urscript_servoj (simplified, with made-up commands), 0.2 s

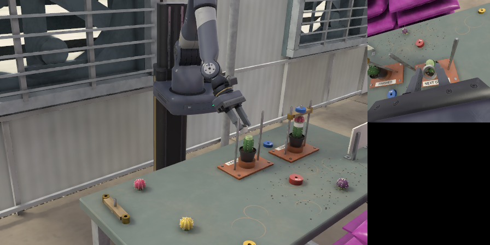R joints 8 37 113 116 24 39, 539 18 149, 65 28 -71, 40 -92 0, 33. Torso joints 528. Camera 1603 -618 646, -86 34 -38, 36 93 3
servoj([0.1327, 0.6440, 1.9745, 2.0188, 0.4140, 0.6844])
rq_move(179)
set_torso([0.528])

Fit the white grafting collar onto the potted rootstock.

servoj([0.1306, 0.6468, 1.9705, 2.0193, 0.4127, 0.6854])
rq_move(183)
